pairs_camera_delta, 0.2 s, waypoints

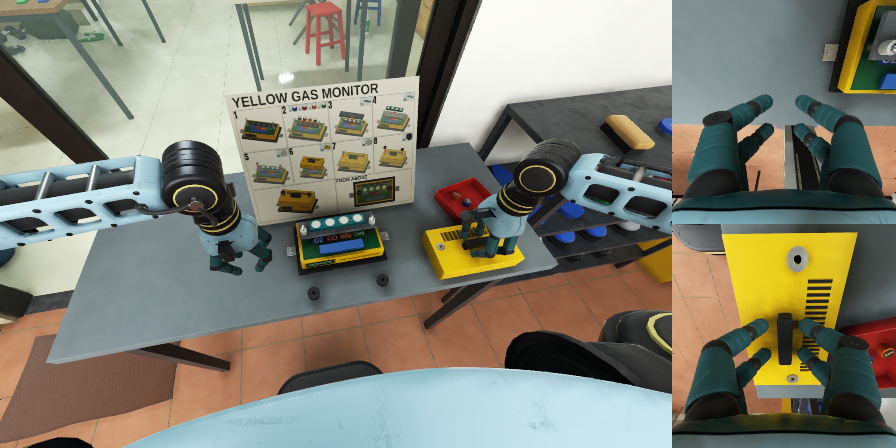R 316 39 566, 0 56 83, -19 -81 55, 30, tips 19 -23 131, 19 23 131, -19 23 131, -19 -23 131. L -169 68 488, 0 56 83, 98 -16 10, 23, tips 19 19 131, 19 -19 131, -19 -19 131, -19 20 131. Base. Head -11 56. Camera 551, 0 -56 -83

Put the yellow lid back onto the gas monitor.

R: position x=+0 y=+1 z=+1 rotation rx=+0.1 ry=+0.0 rz=+0.0 index index_x=+0 index_y=+1 index_z=+0 middle middle_x=+0 middle_y=+0 middle_z=+0 ring ring_x=+0 ring_y=+0 ring_z=+0 | L: position x=+0 y=+0 z=+0 index index_x=+0 index_y=+0 index_z=+0 middle middle_x=+0 middle_y=+0 middle_z=+0 ring ring_x=+0 ring_y=+0 ring_z=+0 | base forward=+0 left=+0 turn_left=+0.0
